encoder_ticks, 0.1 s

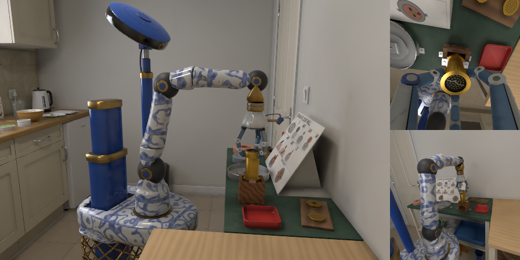R joints -10 5 3 88 0 87 105, 441 86 178, -1 -1 -100, -3 -100 1, 50, tips 0 -31 146, 28 17 146, -31 18 146. Torso joints 368. Base. Camera 716 -934 468, -44 88 -20, 89 45 0
1929,2109,2078,3046,2042,3043,3238,50,0,-31,146,28,17,146,-31,18,146,368,0,0,2048

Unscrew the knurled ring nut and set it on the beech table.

1945,2108,2093,3046,2044,3044,2913,35,0,-2,131,-9,-5,123,8,-4,124,368,0,0,2048
